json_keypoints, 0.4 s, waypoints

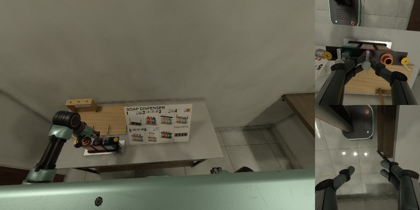R 129 -303 958, 0 0 -100, 100 0 0, 60, tips 0 -39 145, 12 38 146, -12 38 146. L 371 354 1004, 0 0 -100, -4 100 0, 12, tips 0 15 145, 12 -13 147, -12 -16 146. Base. Camera 122 -3 1685, 56 -3 -83, -5 -100 0
{"right": {"points": [128.6, -302.6, 1078.0, 89.1, -303.0, 957.9, 168.6, -303.0, 958.1], "thumb": [0.0, -38.7, 145.4], "index": [11.5, 37.9, 146.4], "middle": [-11.5, 37.9, 146.4]}, "left": {"points": [370.8, 354.3, 1123.5, 370.2, 370.5, 1003.6, 371.5, 338.4, 1003.5], "thumb": [0.0, 14.9, 144.9], "index": [11.5, -12.7, 146.8], "middle": [-11.5, -16.0, 146.0]}, "base": [0.0, 0.0, 0.000]}

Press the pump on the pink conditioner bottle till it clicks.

{"right": {"points": [128.3, -302.9, 1078.0, 88.5, -303.2, 957.9, 168.7, -303.2, 958.1], "thumb": [0.0, -39.0, 145.4], "index": [11.5, 39.0, 146.6], "middle": [-11.5, 39.0, 146.6]}, "left": {"points": [370.2, 353.8, 1114.1, 369.7, 364.0, 994.2, 370.6, 343.9, 994.1], "thumb": [0.0, -6.0, 134.9], "index": [11.5, 4.5, 139.0], "middle": [-11.5, 1.1, 139.5]}, "base": [0.0, 0.1, 0.000]}
